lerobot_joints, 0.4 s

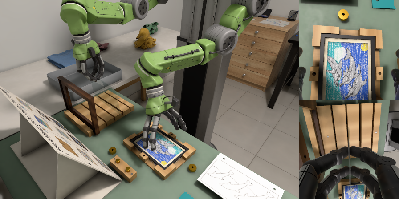R joints -8 -17 82 38 126 142 -45, 475 -140 197, -11 1 -99, -99 4 11, 0, tips 18 -5 146, 18 7 146, -18 7 146, -18 -5 146. L joints -18 -29 59 60 115 110 -19, 438 210 76, 14 47 -87, 99 -6 13, 126, tips 19 80 143, 18 -80 143, -18 -81 143, -18 81 143. Torso joints 803. Base. Camera 866 528 610, -60 -56 -58, -68 73 0
{"right_j1.pos": -7.5, "right_j2.pos": -17.0, "right_j3.pos": 82.5, "right_j4.pos": 38.1, "right_j5.pos": 126.1, "right_j6.pos": 141.8, "right_j7.pos": -45.3, "right_grip.pos": 0, "right_thumb_x.pos": 18.3, "right_thumb_y.pos": -5.2, "right_thumb_z.pos": 145.9, "right_index_x.pos": 18.4, "right_index_y.pos": 6.9, "right_index_z.pos": 146.4, "right_middle_x.pos": -18.4, "right_middle_y.pos": 6.9, "right_middle_z.pos": 145.7, "right_ring_x.pos": -18.4, "right_ring_y.pos": -5.3, "right_ring_z.pos": 145.9, "left_j1.pos": -18.2, "left_j2.pos": -29.1, "left_j3.pos": 58.5, "left_j4.pos": 60.4, "left_j5.pos": 115.2, "left_j6.pos": 109.9, "left_j7.pos": -19.0, "left_grip.pos": 100, "left_thumb_x.pos": 18.5, "left_thumb_y.pos": 80.2, "left_thumb_z.pos": 143.2, "left_index_x.pos": 18.4, "left_index_y.pos": -80.0, "left_index_z.pos": 143.1, "left_middle_x.pos": -18.4, "left_middle_y.pos": -81.0, "left_middle_z.pos": 142.8, "left_ring_x.pos": -18.4, "left_ring_y.pos": 80.7, "left_ring_z.pos": 142.6, "t1.pos": 802.9, "forward.pos": 0.0, "left.pos": 0.0, "turn_left.pos": 0.0}

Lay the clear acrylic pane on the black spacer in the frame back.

{"right_j1.pos": -11.3, "right_j2.pos": -7.6, "right_j3.pos": 80.3, "right_j4.pos": 29.9, "right_j5.pos": 123.4, "right_j6.pos": 147.3, "right_j7.pos": -44.0, "right_grip.pos": 0, "right_thumb_x.pos": 18.3, "right_thumb_y.pos": 22.1, "right_thumb_z.pos": 127.9, "right_index_x.pos": 18.4, "right_index_y.pos": -33.3, "right_index_z.pos": 116.2, "right_middle_x.pos": -18.4, "right_middle_y.pos": -30.9, "right_middle_z.pos": 118.7, "right_ring_x.pos": -18.4, "right_ring_y.pos": 32.4, "right_ring_z.pos": 117.1, "left_j1.pos": -31.9, "left_j2.pos": -46.6, "left_j3.pos": 58.2, "left_j4.pos": 84.8, "left_j5.pos": 112.0, "left_j6.pos": 99.5, "left_j7.pos": 3.6, "left_grip.pos": 100, "left_thumb_x.pos": 18.5, "left_thumb_y.pos": 79.9, "left_thumb_z.pos": 143.7, "left_index_x.pos": 18.4, "left_index_y.pos": -79.6, "left_index_z.pos": 143.6, "left_middle_x.pos": -18.4, "left_middle_y.pos": -81.5, "left_middle_z.pos": 142.3, "left_ring_x.pos": -18.4, "left_ring_y.pos": 80.5, "left_ring_z.pos": 142.6, "t1.pos": 803.0, "forward.pos": 0.0, "left.pos": 0.0, "turn_left.pos": 0.0}
